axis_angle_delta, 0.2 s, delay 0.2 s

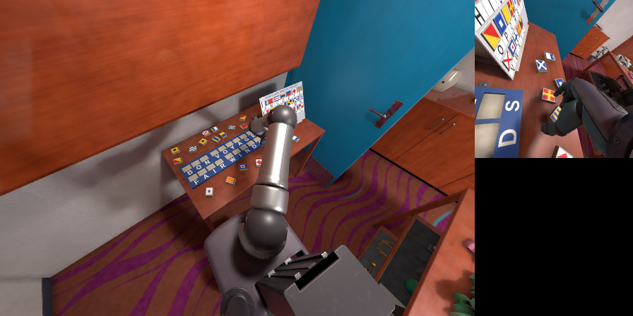R 537 -413 82, 7 -3 -100, -33 -94 0, 44, tips 15 6 125, 15 88 126, 6 43 74, -10 40 66, -21 39 59. Base. Camera 7 116 901, 52 -29 -81, -48 -88 0

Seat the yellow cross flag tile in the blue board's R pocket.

position: -2.3 -5.7 -2.6; rotation: 0.06 0.23 0.97 16.4; gripper: 4.4; thumb: 0.0 0.0 0.0; index: 0.0 0.0 0.0; middle: 0.0 0.0 0.0; ring: 0.0 0.0 0.0; little: 0.0 0.0 0.0
